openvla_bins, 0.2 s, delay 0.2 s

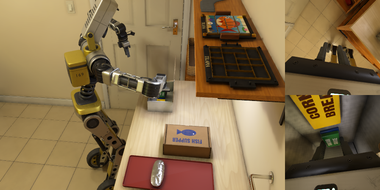R 130 -11 1800, 9 42 90, -99 -4 12, 43. L -111 -300 1965, 20 76 62, 38 52 -76, 30. Base. Camera 1060, -4 -82 -57

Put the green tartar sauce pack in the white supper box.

128 128 128 128 128 128 124 128 128 128 128 128 128 70 128 128 128
